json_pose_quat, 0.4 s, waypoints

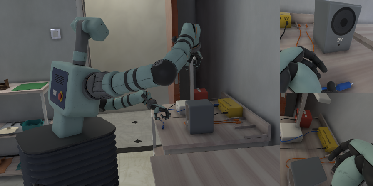R 507 -336 331, -14 24 -96, 98 14 -11, 37, tips 13 5 95, 12 73 96, 5 37 62. L 468 -147 36, -44 -66 -62, -83 55 0, 12, tips 14 -22 91, 15 -57 91, 5 -37 62. Base. Camera -387 -1268 574, 52 81 -26, 83 -55 -6
{"right": {"position": [0.507, -0.336, 0.331], "rotation": [0.134, -0.653, -0.744, -0.046], "gripper": 0.037, "thumb": [0.013, 0.005, 0.095], "index": [0.012, 0.073, 0.096], "middle": [0.005, 0.037, 0.062]}, "left": {"position": [0.468, -0.147, 0.036], "rotation": [0.387, 0.426, -0.791, 0.206], "gripper": 0.012, "thumb": [0.014, -0.022, 0.091], "index": [0.015, -0.057, 0.091], "middle": [0.005, -0.037, 0.062]}, "base": [0.000, 0.000, 0.000]}

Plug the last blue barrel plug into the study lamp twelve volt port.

{"right": {"position": [0.507, -0.335, 0.331], "gripper": 0.038, "middle": [0.005, 0.037, 0.063]}, "left": {"position": [0.462, -0.156, 0.029], "thumb": [0.014, -0.022, 0.090], "index": [0.014, -0.056, 0.091], "middle": [0.005, -0.036, 0.062]}}
